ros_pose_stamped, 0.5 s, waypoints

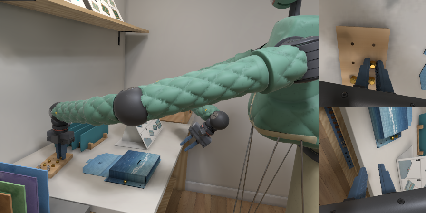R 449 -20 84, 71 -3 -71, 71 -3 71, 24. L 990 162 31, 0 0 -100, -100 4 0, 13. Base. Camera 357 1085 517, 19 -96 -22, -98 -21 5
right_pose: {position: {x: 0.4486, y: -0.0203, z: 0.0842}, orientation: {x: 0.668, y: 0.639, z: 0.264, w: 0.276}}
right_gripper: {position: 0.0235}
left_pose: {position: {x: 0.9897, y: 0.1623, z: 0.0313}, orientation: {x: -0.694, y: 0.720, z: 0.000, w: 0.000}}
left_gripper: {position: 0.0127}
base: {forward: 0.0000, left: 0.0000, turn_left: 0.000}

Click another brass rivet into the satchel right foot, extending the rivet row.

right_pose: {position: {x: 0.4487, y: -0.0204, z: 0.0842}, orientation: {x: 0.668, y: 0.639, z: 0.264, w: 0.276}}
left_pose: {position: {x: 0.9870, y: 0.1613, z: 0.0663}, orientation: {x: -0.694, y: 0.720, z: 0.000, w: 0.000}}
left_gripper: {position: 0.0000}
